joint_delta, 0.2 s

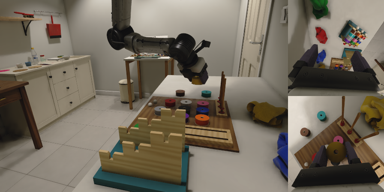R joints -31 25 -62 123 24 -85 91, -90 -16 159, -56 32 -77, 50 87 1, 51. L joints 56 15 -41 79 45 -115 39, 606 135 401, 0 0 -100, 0 -100 0, 94. Torso joints 587. Base. Camera 654 6 356, -88 -31 -35, -32 95 -6

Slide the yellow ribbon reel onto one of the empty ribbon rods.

R539428487501500425531496 L501500500500500500500500
